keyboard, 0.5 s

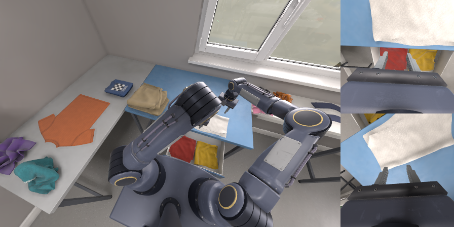R 356 643 465, 0 100 0, -78 0 62, 52. L 174 693 370, -8 100 4, 91 9 -39, 52. Base. Camera 1554, 0 83 56, 100 0 0

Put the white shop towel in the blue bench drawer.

L> d48 r6 w7 i3 q2 l5
